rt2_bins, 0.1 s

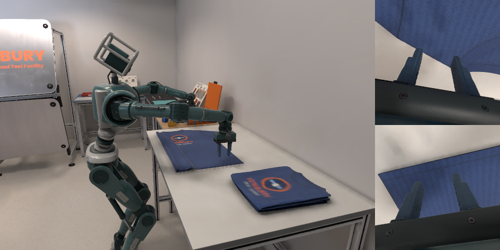R 563 -319 64, -1 0 -100, -100 1 1, 45. L 567 301 65, 0 0 -100, -100 1 0, 45. Base. Camera 42 -1416 581, 27 92 -28, 96 -28 -1

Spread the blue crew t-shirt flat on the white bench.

0 128 128 122 128 128 128 150 128 128 122 128 128 128 152 128 128 128
